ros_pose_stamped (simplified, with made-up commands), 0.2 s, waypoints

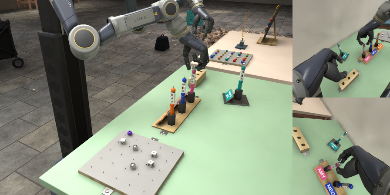R 519 75 147, 0 0 -100, 88 48 0, 20, tips 15 29 124, 24 64 125, 6 64 125, -9 41 66, -21 39 60. L 451 302 205, 1 -41 -91, -93 33 -15, 18, tips 15 -23 124, 15 -71 126, 6 -43 74, -10 -40 66, -21 -39 59. Base. Camera 824 -792 487, -45 76 -47, 86 51 0
right_pose: {position: {x: 0.5193, y: 0.0749, z: 0.1469}, orientation: {x: -0.509, y: -0.861, z: 0.001, w: 0.001}}
right_gripper: {position: 0.0203}
right_thumb: {thumb_x: 0.0146, thumb_y: 0.0290, thumb_z: 0.1243}
right_index: {index_x: 0.0240, index_y: 0.0644, index_z: 0.1254}
right_middle: {middle_x: 0.0058, middle_y: 0.0642, middle_z: 0.1249}
right_ring: {ring_x: -0.0095, ring_y: 0.0405, ring_z: 0.0664}
right_little: {little_x: -0.0210, little_y: 0.0394, little_z: 0.0595}
left_pose: {position: {x: 0.4509, y: 0.3024, z: 0.2046}, orientation: {x: 0.554, y: -0.806, z: 0.175, w: 0.117}}
left_gripper: {position: 0.0185}
left_thumb: {thumb_x: 0.0152, thumb_y: -0.0234, thumb_z: 0.1242}
left_index: {index_x: 0.0153, index_y: -0.0705, index_z: 0.1256}
left_middle: {middle_x: 0.0063, middle_y: -0.0432, middle_z: 0.0741}
left_ring: {ring_x: -0.0098, ring_y: -0.0400, ring_z: 0.0662}
left_little: {little_x: -0.0211, little_y: -0.0388, little_z: 0.0595}
base: {forward: 0.0000, left: 0.0000, turn_left: 0.000}

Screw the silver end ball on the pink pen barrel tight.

right_pose: {position: {x: 0.5204, y: 0.0758, z: 0.1472}, orientation: {x: -0.512, y: -0.859, z: 0.002, w: 0.001}}
right_gripper: {position: 0.0110}
right_thumb: {thumb_x: 0.0146, thumb_y: 0.0340, thumb_z: 0.1243}
right_index: {index_x: 0.0240, index_y: 0.0594, index_z: 0.1254}
right_middle: {middle_x: 0.0058, middle_y: 0.0602, middle_z: 0.1249}
right_ring: {ring_x: -0.0095, ring_y: 0.0406, ring_z: 0.0666}
right_little: {little_x: -0.0208, little_y: 0.0394, little_z: 0.0596}
left_pose: {position: {x: 0.4508, y: 0.3025, z: 0.2046}, orientation: {x: 0.554, y: -0.806, z: 0.175, w: 0.117}}
left_gripper: {position: 0.0181}
left_thumb: {thumb_x: 0.0151, thumb_y: -0.0230, thumb_z: 0.1241}
left_index: {index_x: 0.0149, index_y: -0.0699, index_z: 0.1248}
left_middle: {middle_x: 0.0063, middle_y: -0.0433, middle_z: 0.0743}
left_ring: {ring_x: -0.0099, ring_y: -0.0400, ring_z: 0.0659}
left_little: {little_x: -0.0208, little_y: -0.0388, little_z: 0.0595}
base: {forward: 0.0001, left: 0.0000, turn_left: 0.000}
